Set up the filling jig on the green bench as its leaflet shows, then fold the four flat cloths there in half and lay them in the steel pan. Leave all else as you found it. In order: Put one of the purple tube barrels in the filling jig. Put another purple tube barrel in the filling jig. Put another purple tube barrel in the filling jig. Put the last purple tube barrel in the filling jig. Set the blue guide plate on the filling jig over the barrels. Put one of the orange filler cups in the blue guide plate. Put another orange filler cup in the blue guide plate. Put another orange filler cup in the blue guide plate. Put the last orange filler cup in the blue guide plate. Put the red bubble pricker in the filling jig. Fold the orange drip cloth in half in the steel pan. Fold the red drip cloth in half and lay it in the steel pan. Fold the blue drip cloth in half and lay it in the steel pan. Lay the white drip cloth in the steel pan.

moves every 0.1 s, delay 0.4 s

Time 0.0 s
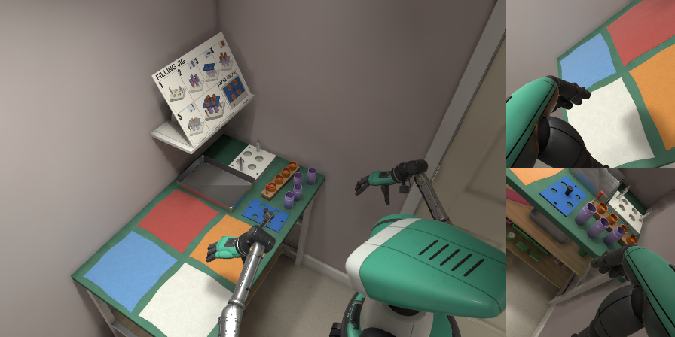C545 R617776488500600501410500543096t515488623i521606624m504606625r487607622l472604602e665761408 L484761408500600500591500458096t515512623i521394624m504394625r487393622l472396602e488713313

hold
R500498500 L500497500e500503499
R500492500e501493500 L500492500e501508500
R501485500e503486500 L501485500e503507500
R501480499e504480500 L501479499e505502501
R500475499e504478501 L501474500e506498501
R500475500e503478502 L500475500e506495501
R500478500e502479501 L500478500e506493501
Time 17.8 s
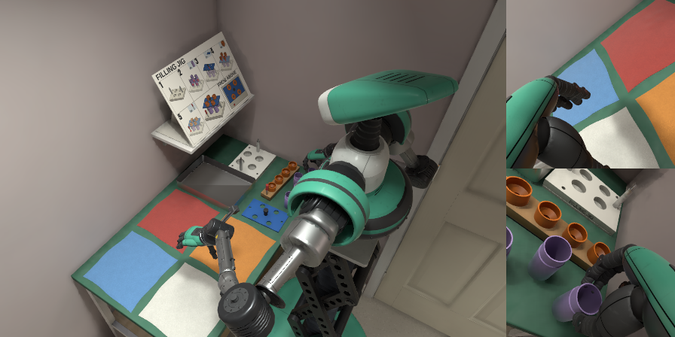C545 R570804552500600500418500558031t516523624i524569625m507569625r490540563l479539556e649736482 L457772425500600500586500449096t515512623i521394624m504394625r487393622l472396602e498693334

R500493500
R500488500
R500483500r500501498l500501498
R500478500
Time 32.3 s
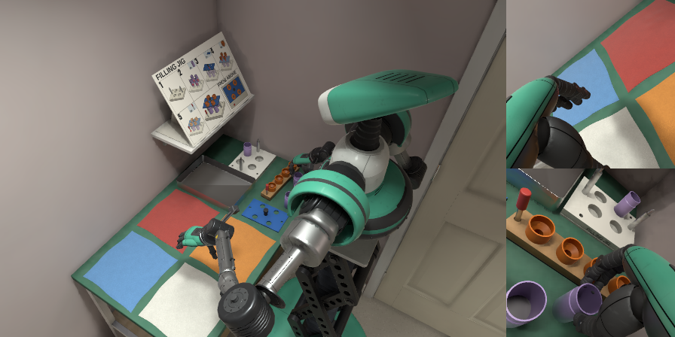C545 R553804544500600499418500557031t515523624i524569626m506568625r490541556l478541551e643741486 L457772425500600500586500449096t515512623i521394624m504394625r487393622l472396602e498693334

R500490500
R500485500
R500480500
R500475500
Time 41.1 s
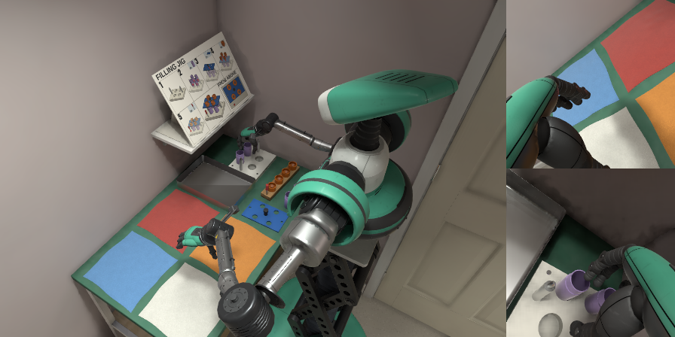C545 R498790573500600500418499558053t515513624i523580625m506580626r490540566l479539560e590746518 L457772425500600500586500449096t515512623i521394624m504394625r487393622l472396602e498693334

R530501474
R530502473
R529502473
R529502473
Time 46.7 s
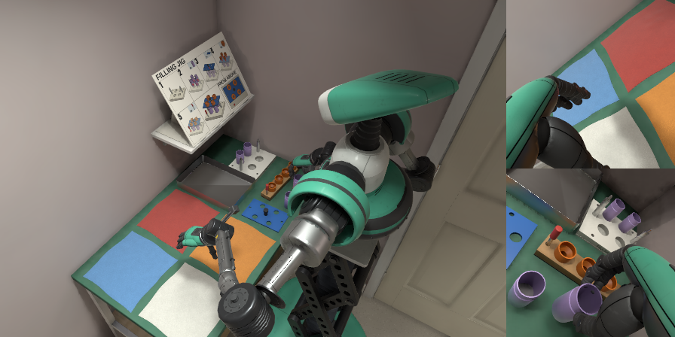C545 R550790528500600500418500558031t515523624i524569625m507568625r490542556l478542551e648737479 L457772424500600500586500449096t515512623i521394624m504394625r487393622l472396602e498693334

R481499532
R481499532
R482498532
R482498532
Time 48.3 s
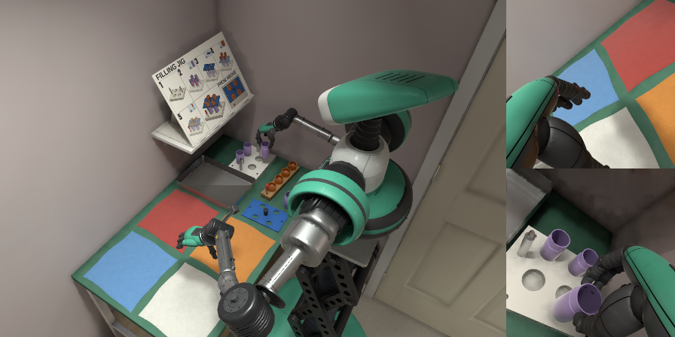C545 R515788581501600499418501558031t515523624i524569625m507568625r490542556l478542551e607745520 L457772425500600500586500449096t515512623i521394624m504394625r487393622l472396602e498693334

R499512501
R500509500500500501500
hold
hold
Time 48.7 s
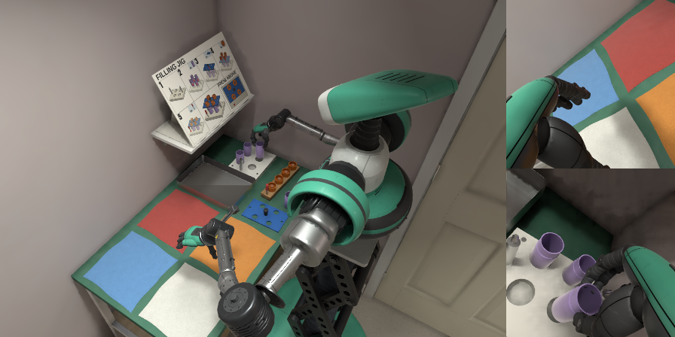C545 R510794586501600499418501558031t515523624i524569625m507568625r490542556l478542551e599744524 L457772425500600500586500449096t515512623i521394624m504394625r487393622l472396602e498693334

R500500500
hold
hold
hold
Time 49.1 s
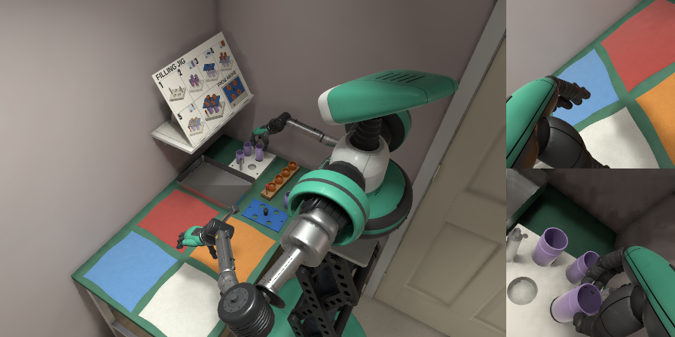C545 R510798586500600499418500558031t515523624i524569625m507568625r490542556l478542551e598744523 L457772425500600500586500449096t515512623i521394624m504394625r487393622l472396602e498693334

R500500500
R500501500
R500503500
R500503500
R500503500
R500504500
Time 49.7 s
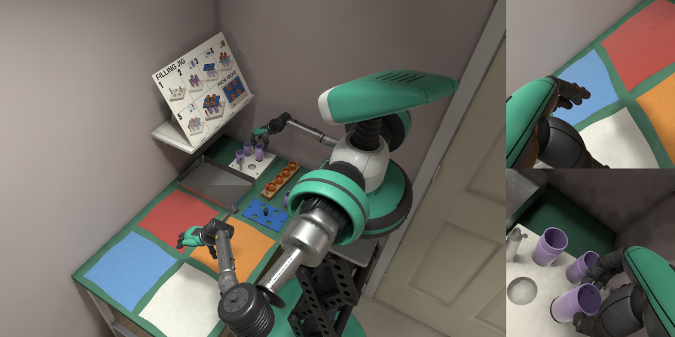C545 R510798586500600500418500558031t515523624i524569625m507568625r490542556l478542551e598744523 L457772425500600500586500449096t515512623i521394624m504394625r487393622l472396602e498693334

R500503500
R500502500
hold
hold
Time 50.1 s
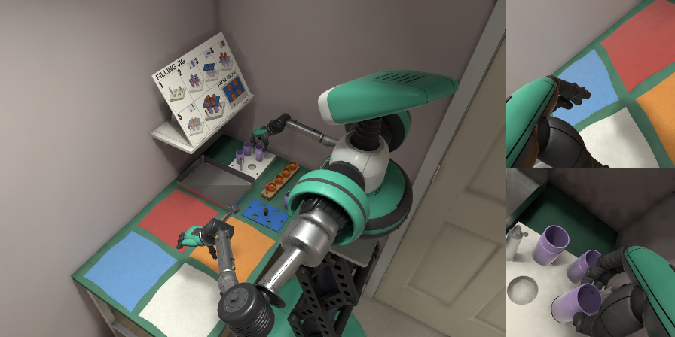C545 R510799586500600499418500558031t515523624i524569625m507568625r490542556l478542551e598744523 L457772425500600500586500449096t515512623i521394624m504394625r487393622l472396602e498693334

hold
R500501500
R500503500
R500505499
R500505499
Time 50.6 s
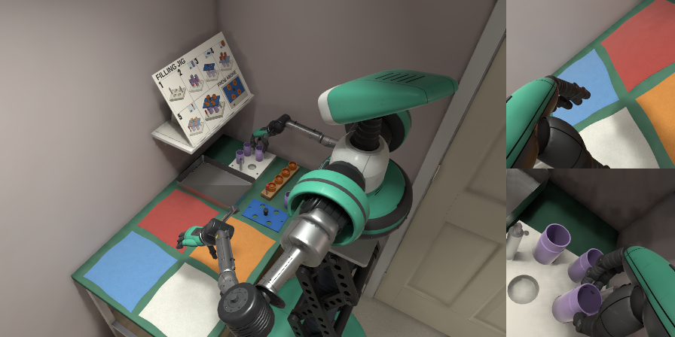C545 R510800586500600500418500558031t515523624i524569625m507568625r490542556l478542551e598744523 L457772425500600500586500449096t515512623i521394624m504394625r487393622l472396602e498693334

R500504500
R500503500
R501502500
hold
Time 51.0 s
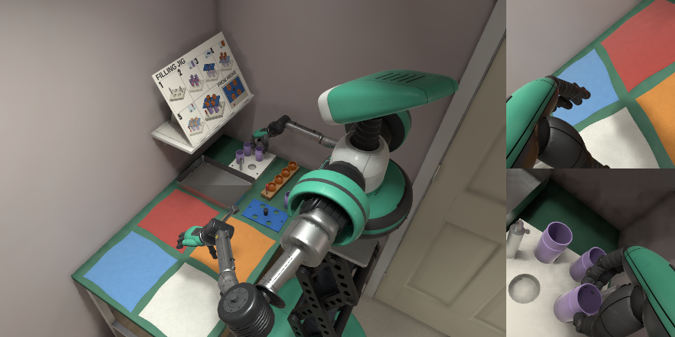C545 R510802586500600499418500558031t515523624i524569625m507568625r490542556l478542551e597744523 L457772425500600500586500449096t515512623i521394624m504394625r487393622l472396602e498693334

hold
hold
Rt500507499i500496499m500496499
Rt500501500i500500501m500499500
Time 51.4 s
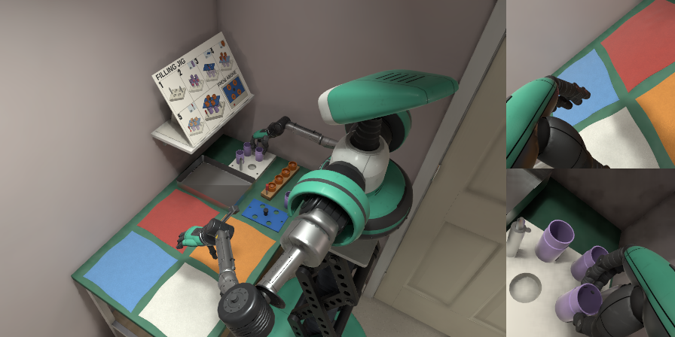C545 R510803586500600500418500558031t515523624i524569625m507568625r490542556l478542551e597744522 L457772424500600500586500449096t515512623i521394624m504394625r487393622l472396602e498693334

R500501500t500499500i500501500m500501500
Rt500499500i500502500m500502500
Rt500498500i500502500m500503500
Rt500498500i500503500m500503500
Rt500495500i500506500m500507500r500500503l501498502
Rt500497500r500499504l500499502
Ri500503500m500504500r500498507l500499504
Rl500499503
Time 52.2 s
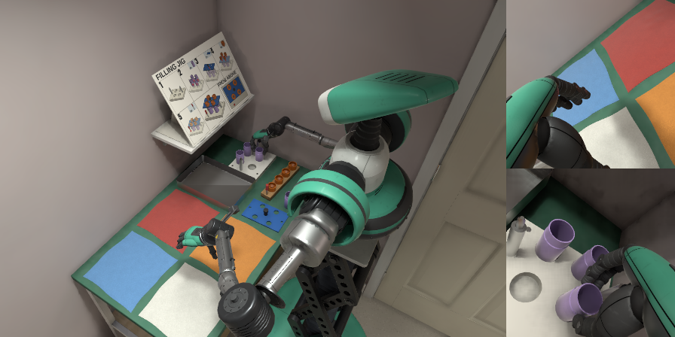C545 R510803586500600499418500558036t515520624i524571626m507571625r490542556l478542551e597744522 L457772425500600500586500449096t515512623i521394624m504394625r487393622l472396602e498693334

Rr500500504l501497504
Rr500500502l501498503
Rr500500502l501499504
Rr500500502l500500502
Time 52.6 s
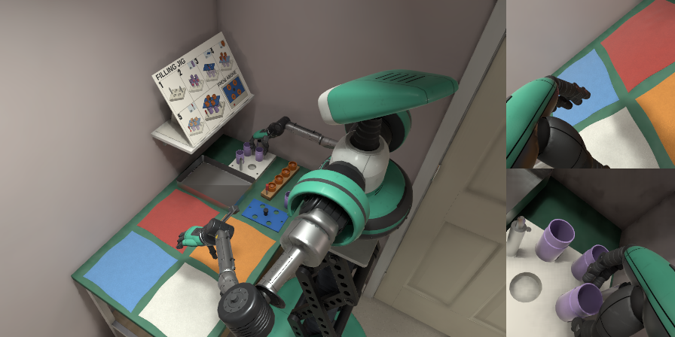C545 R510803586500600499418500558045t515517624i524577626m507577625r490540561l478541554e597744522 L457772425500600500586500449096t515512623i521394624m504394625r487393622l472396602e498693334

hold
Rr500500501l500501501
hold
hold
R500496500t500496500i500504500m500504500
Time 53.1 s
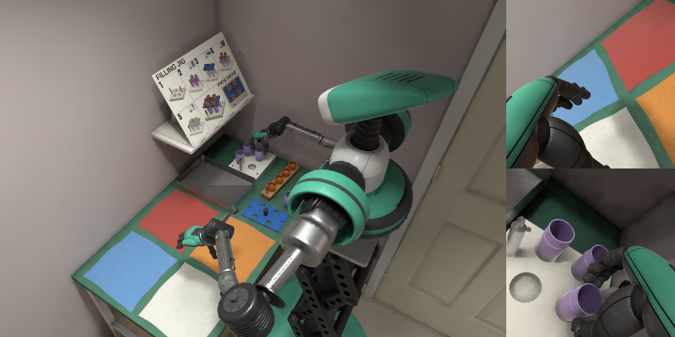C545 R510803586500600499418500558045t515517624i524577626m507577625r490540566l479538559e597744522 L457772425500600500586500449096t515512623i521394624m504394625r487393622l472396602e498693334

R500491500
R501486500
R501483499
R501480497
R503478494
R508483484
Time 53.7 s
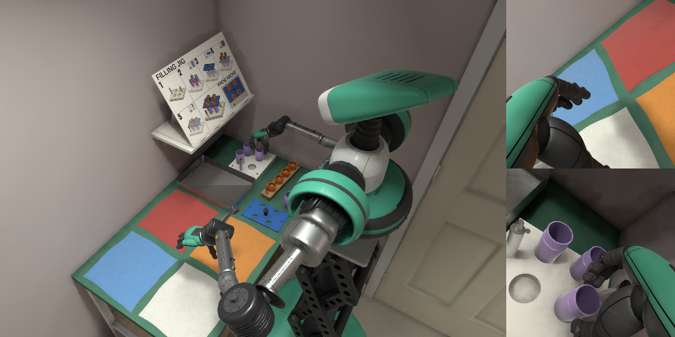C545 R510801586500600500418500558050t515514624i524579626m507580625r490540566l479539560e597744523 L457772425500600500586500449096t515512623i521394624m504394625r487393622l472396602e498693334

R513490473
R516495466
R517496464
R517497464
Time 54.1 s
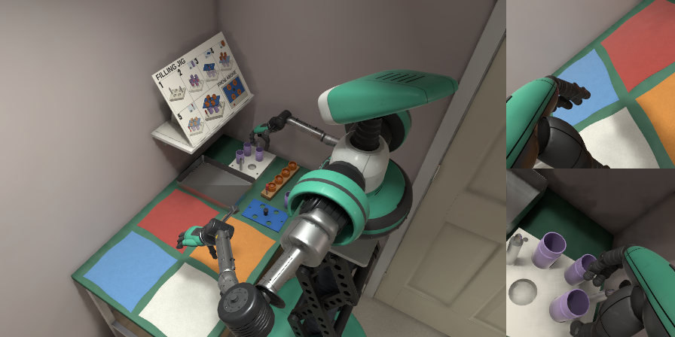C545 R511793585500600500418500558052t515513624i524580626m507581625r490540566l479539560e600744523 L457772425500600500586500449096t515512623i521394624m504394625r487393622l472396602e498693334

R516498465
R516498464
R516498464
R515500464
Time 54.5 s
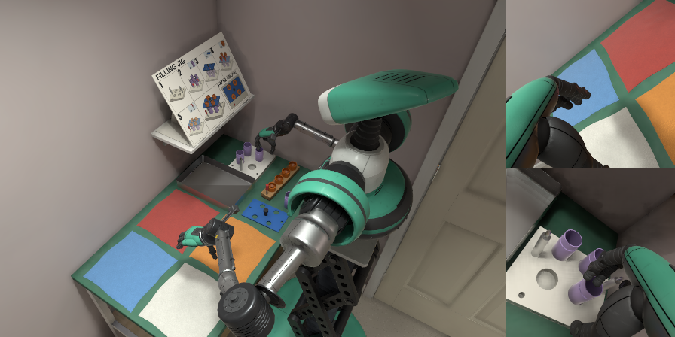C545 R517790571500600500418500558052t515513624i524580626m507581625r490540566l479539560e611747516 L457772425500600500586500449096t515512623i521394624m504394625r487393622l472396602e498693334

R514502463
R514502463500500499500
R514502463
R514502463
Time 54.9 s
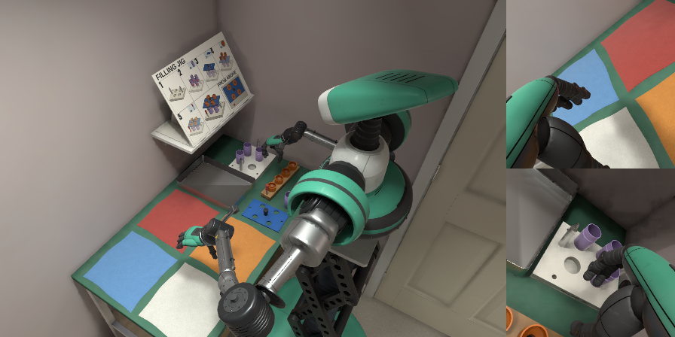C545 R525789556500600500418500558052t515513624i524580626m507581625r490540566l479539560e622748506 L457772425500600500586500449096t515512623i521394624m504394625r487393622l472396602e498693334

R514502463
R514503464
R513503464
R512505466
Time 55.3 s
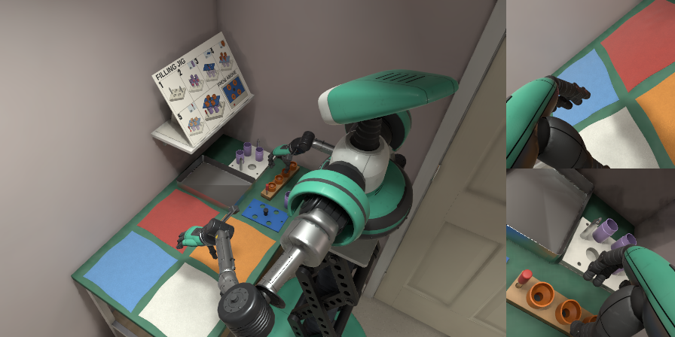C545 R531789540500600500418500558052t515513624i524580626m507581625r490540566l479539560e631747496 L457772425500600500586500449096t515512623i521394624m504394625r487393622l472396602e498693334

R511509470
R507517481
R503522492
R501523498e501500503
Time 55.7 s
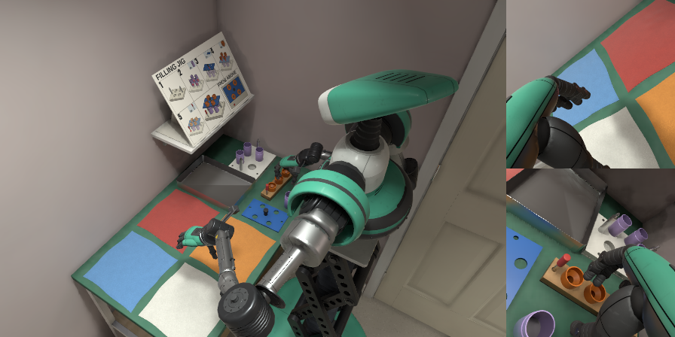C545 R538791524500600500418500558052t515513624i524580626m507581625r490540566l479539560e639744484 L457772425500600500586500449096t515512623i521394624m504394625r487393622l472396602e498693334

R501520500e500501506
R500514501e499501503
R500509500
R500504499
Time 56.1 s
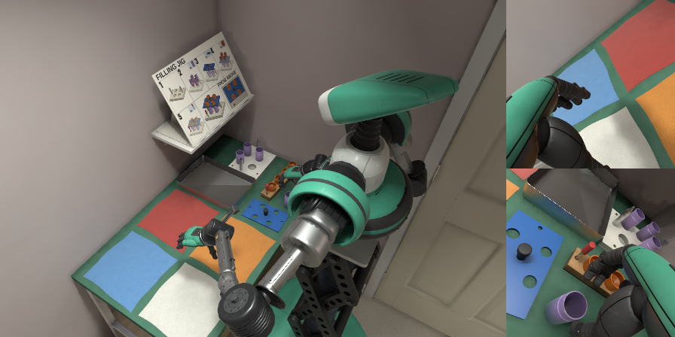C545 R541797515500600500418500558053t515513624i524580626m507581625r490540566l479539560e643741477 L457772424500600500586500449096t515512623i521394624m504394625r487393622l472396602e498693334

hold
R500500500
hold
Rt500504500i500497500m499497500
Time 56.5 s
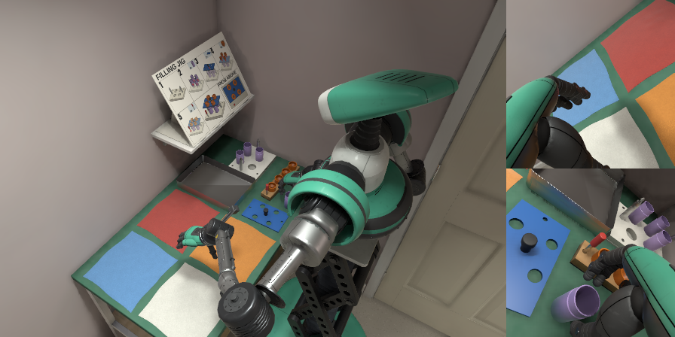C545 R541804515500600500418500558053t515513624i524580626m507581625r490540566l479539560e642741478 L457772425500600500586500449096t515512623i521394624m504394625r487393622l472396602e498693334

Rt500506500i500494500m499495500
Rm500495500
Rt500505500i500494500m500495500
Rt500504500i500494500m500495500
Rt500504500i500494500m500495500
Rt500504500i500494500m500495500
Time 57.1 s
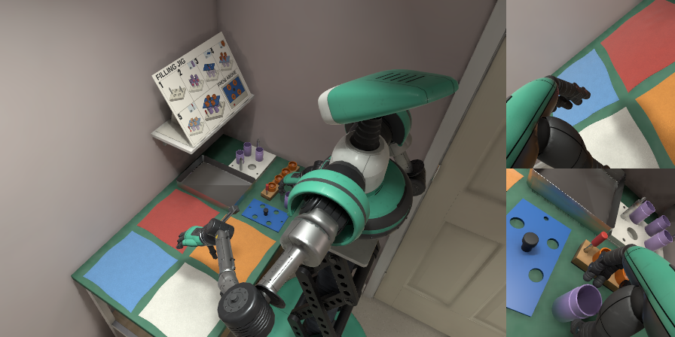C545 R541804515500600500418500558047t515516624i524578626m506578626r490540566l479539560e642741478 L457772425500600500586500449096t515512623i521394624m504394625r487393622l472396602e498693334

Rt500499500m500495500
Rt500499500i499499500m500495500
Rt501504499i499497499m500499499
Rt501511498i499495499m500499499r500500499l500500499
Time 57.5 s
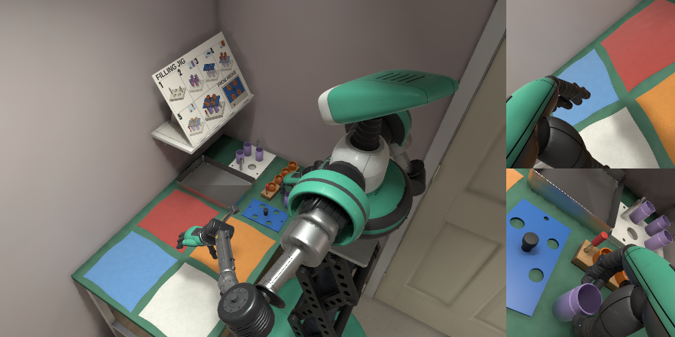C545 R541804515500600500418500558035t515521625i524570626m506572625r490540566l479539560e642741478 L457772425500600500586500449096t515512623i521394624m504394625r487393622l472396602e498693334

Rt501515497i499493498m500497498r500500497l501500497
hold
Ri499492498m500495499r500500497
Rr500500497l501500498
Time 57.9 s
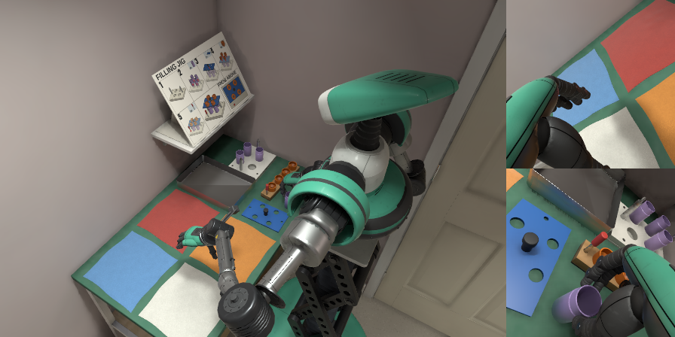C545 R541804515500600500418500558034t515519625i524568626m506568626r490540566l479539560e642741478 L457772425500600500586500449096t515512623i521394624m504394625r487393622l472396602e498693334

Rl500500498
Ri499492498m500495498r500500497l500500498
Rt501513498r500500497l500500498
Rl500501498
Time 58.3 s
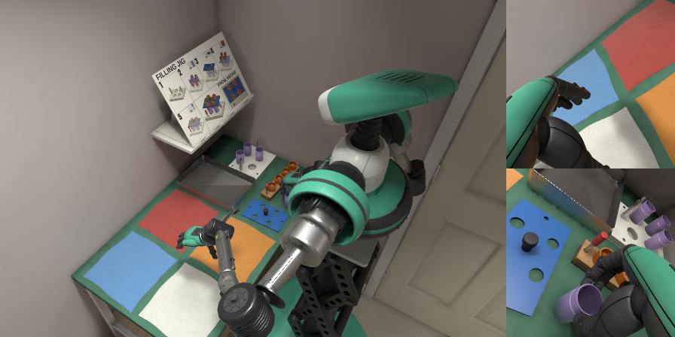C545 R541804515500600500418500558031t514522624i524568626m506569625r490540563l479539557e642741478 L457772425500600500586500449096t515512623i521394624m504394625r487393622l472396602e498693334

Rt502514497r500501497l500501498
hold
Rl500501498
hold
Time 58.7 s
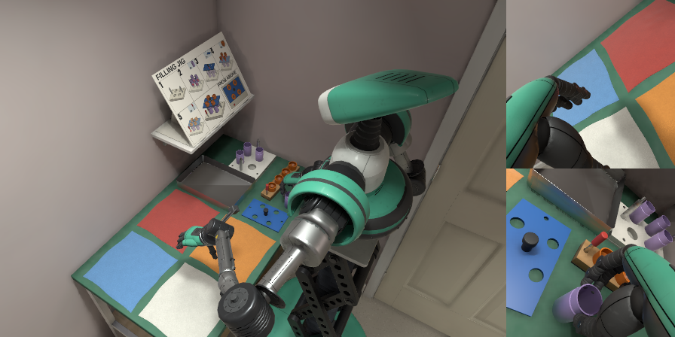C545 R541804515500600500418500558031t514522624i524568626m506568625r490540560l479540555e642741478 L457772425500600500586500449096t515512623i521394624m504394625r487393622l472396602e498693334

Ri499491498r499501499
R500497500
R500493500
R500487500r500502499
R500482500
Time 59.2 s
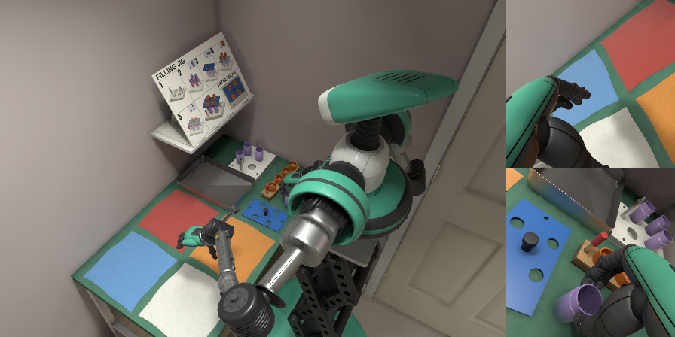C545 R541804515500600500418500558031t515522624i524568626m506568625r490541557l478541551e642741478 L457772425500600500586500449096t515512623i521394624m504394625r487393622l472396602e498693334

R501478501
R500475502
R498474506
R495477512
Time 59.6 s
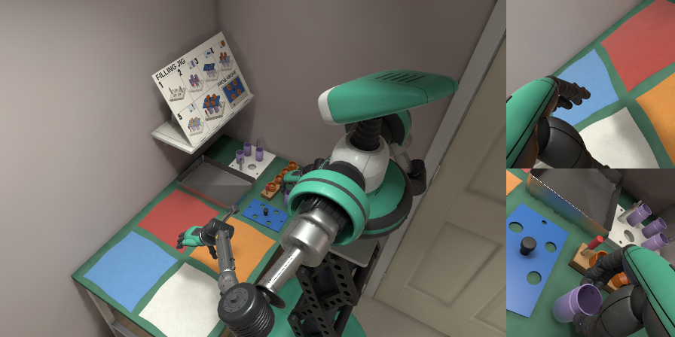C545 R541800515500600500418500558031t515522624i524568626m506568625r490543556l478541551e643741478 L457772425500600500586500449096t515512623i521394624m504394625r487393622l472396602e498693334

R492485522
R490493531
R489497535
R489498536
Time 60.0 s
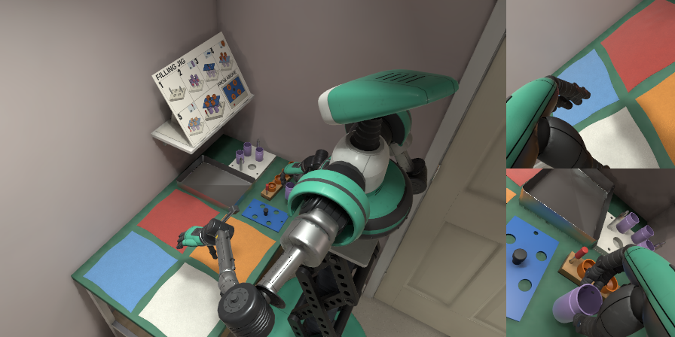C545 R541790516500600500418500558031t515522624i524568626m506568625r490543556l478541551e644740480 L457772424500600500586500449096t515512623i521394624m504394625r487393622l472396602e498693334

R489498535
R488498534
R484498532
R480499531
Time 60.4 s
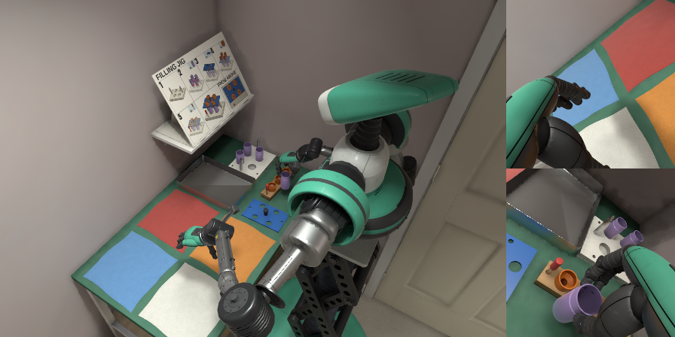C545 R536787530500600500418500558031t515522624i524568626m506568625r490543556l478541551e638744489 L457772425500600500586500449096t515512623i521394624m504394625r487393622l472396602e498693334

R478500530
R477500529
R477499528
R476500527
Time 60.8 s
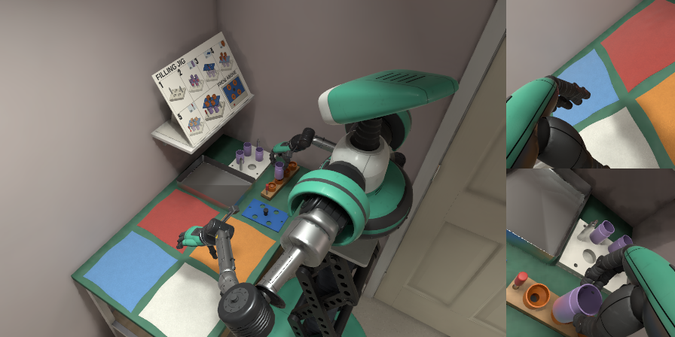C545 R530786544500600500418501558031t515522624i524568626m506568625r490543556l478541551e630747499 L457772425500600500586500449096t515512623i521394624m504394625r487393622l472396602e498693334

R474502525500500501500
R473503524
R472504523
R473506521
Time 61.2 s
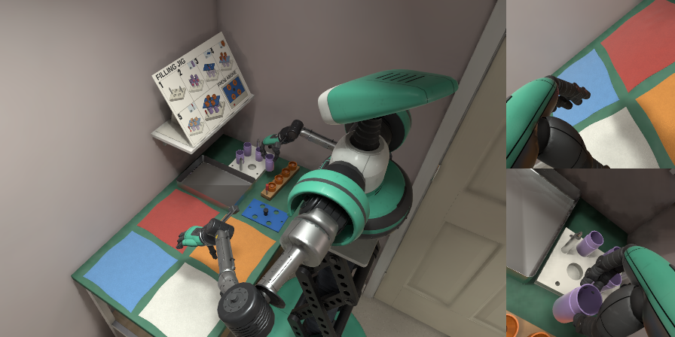C545 R519786557501600500418501558031t515522624i524568626m506568625r490543556l478541551e618748509 L457772425500600500586500449096t515512623i521394624m504394625r487393622l472396602e498693334

R479510516
R485514510
R492516505
R497516502
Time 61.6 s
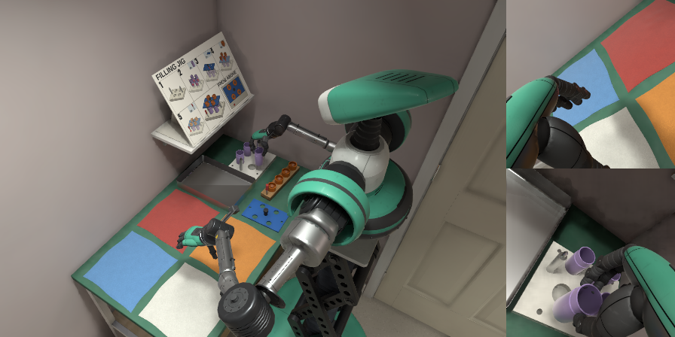C545 R507788567500600499418501558031t515522624i524568626m506568625r490543556l478541551e604748516 L457772425500600500586500449096t515512623i521394624m504394625r487393622l472396602e498693334

R499513500
R500509500
hold
R500501500
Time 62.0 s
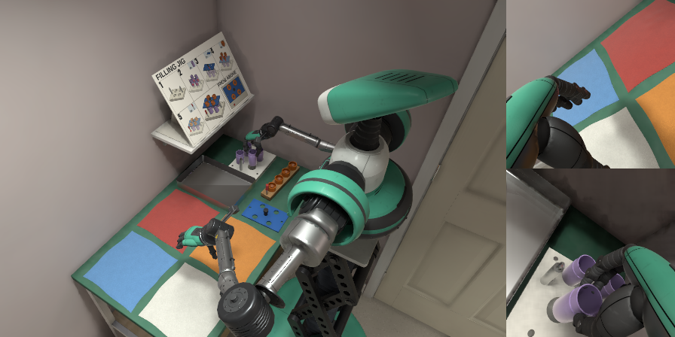C545 R501794571500600499418501558031t515522624i524568626m506568625r490543556l478541551e596747518 L457772425500600500586500449096t515512623i521394624m504394625r487393622l472396602e498693334

hold
hold
hold
R500500500
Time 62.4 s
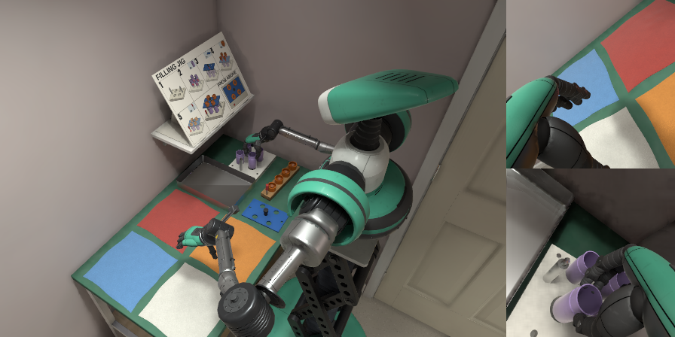C545 R501798571500600500418500558031t515522624i524568626m506568625r490543556l478541551e596747517 L457772425500600500586500449096t515512623i521394624m504394625r487393622l472396602e498693334

R500502499
R499503499
R499503500
R500503500
R500504500
R500503500
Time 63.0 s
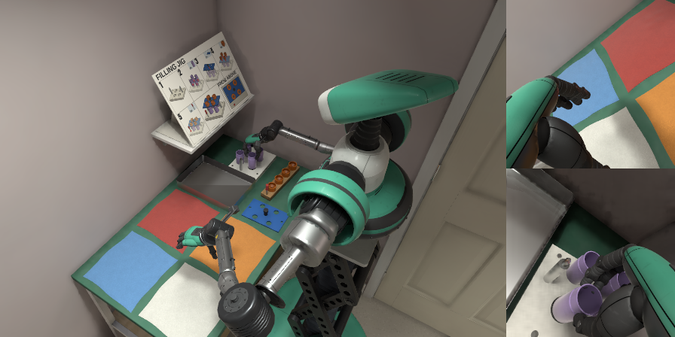C545 R501798571500600500418500558031t515522624i524568626m506568625r490543556l478541551e596747517 L457772425500600500586500449096t515512623i521394624m504394625r487393622l472396602e498693334

R500502500
hold
hold
hold
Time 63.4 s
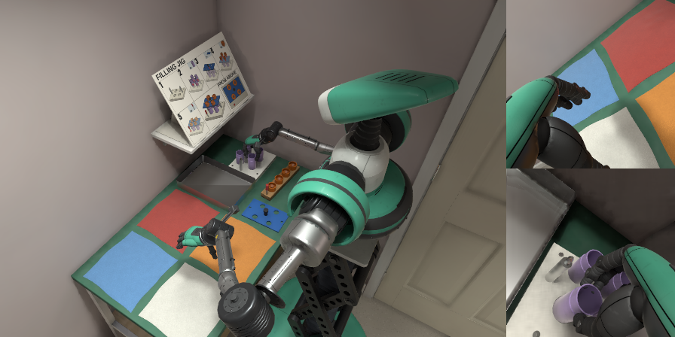C545 R501800571500600500418500558031t515522624i524568626m506568625r490543556l478541551e595747517 L457772425500600500586500449096t515512623i521394624m504394625r487393622l472396602e498693334

R500501500
R500503500
R500504499
R501504499
R501505500
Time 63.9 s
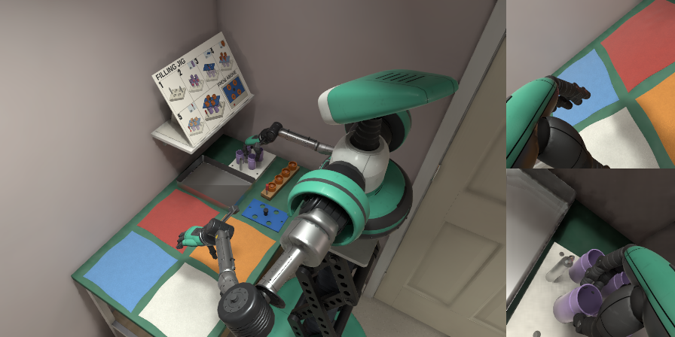C545 R501800571500600500418500558031t515522624i524568626m506568625r490543556l478541551e595747517 L457772425500600500586500449096t515512623i521394624m504394625r487393622l472396602e498693334

R500504500
hold
hold
hold
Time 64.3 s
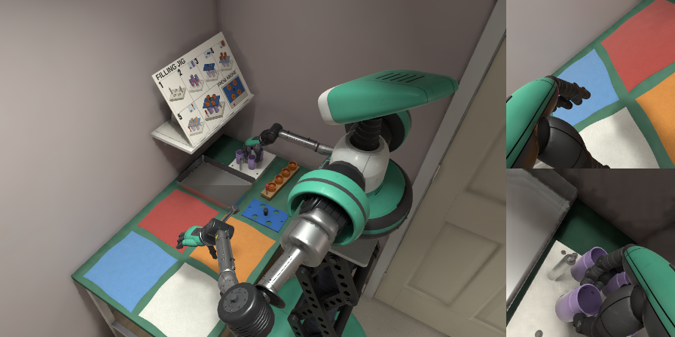C545 R501802571500600500418500558031t515522624i524568626m506568625r490543556l478541551e595747517 L457772425500600500586500449096t515512623i521394624m504394625r487393622l472396602e498693334

Rt501507499i499496499m500498499
Rt501500500i500500501m500499500
Rt500499500i500501500m500501500
Rt500499500i500502500m500502500
Rt500498500i500502499m500503500
Rt500497500i500503500m500503500
Rt500495500i500507500m500506500r500498504l500500502
Rt500497500r500499503l500499503
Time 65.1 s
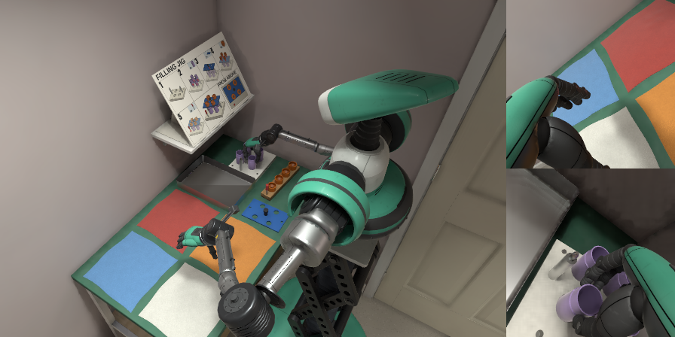C545 R501803571500600500418500558034t515520624i524569626m506569625r490543556l478541551e595747516 L457772425500600500586500449096t515512623i521394624m504394625r487393622l472396602e498693334

Rt500499500r500498507l501498506
Rt500501500r500500504
Rr500500504l500500503
Rr500500502l500500502
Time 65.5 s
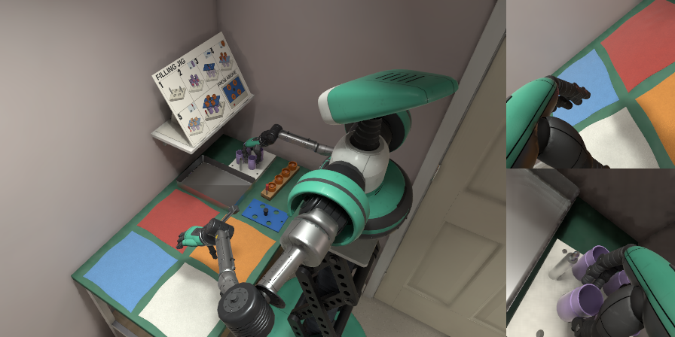C545 R501803571500600500418500558043t515517624i524574626m506574625r490542558l478541552e595747516 L457772425500600500586500449096t515512623i521394624m504394625r487393622l472396602e498693334

Rr500500502l500500502
hold
Rr500499501
Rr500499501
hold
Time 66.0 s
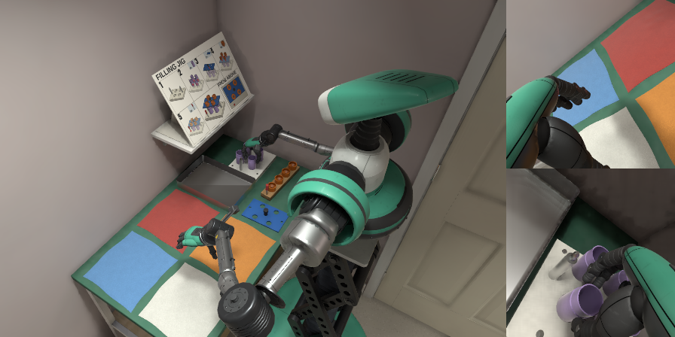C545 R501803571500600500418500558045t515517624i524577626m506576625r490541564l478539558e595747516 L457772425500600500586500449096t515512623i521394624m504394625r487393622l472396602e498693334

Rr500500501
Rr500500501
R500497500
R500494500
R501489500
R501483500
R501479498500499500500
R502478494500497500500
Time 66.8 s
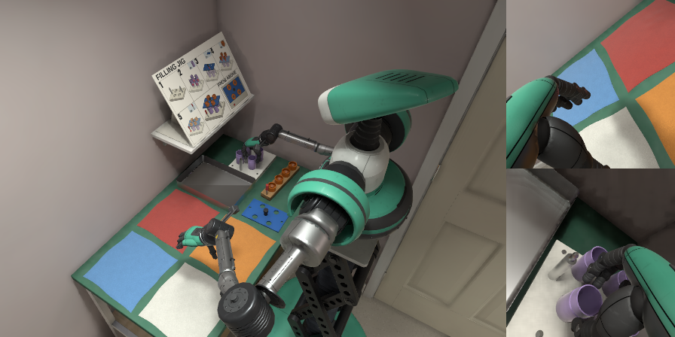C545 R501802571500600500418500558045t515517624i524577626m506576625r490540566l478539559e595747516 L457772425500600500586500449096t515512623i521394624m504394625r487393622l472396602e498693334

R504482485500494500500
R506488473500490500500
R508494464500486500500
R509496461499485500500
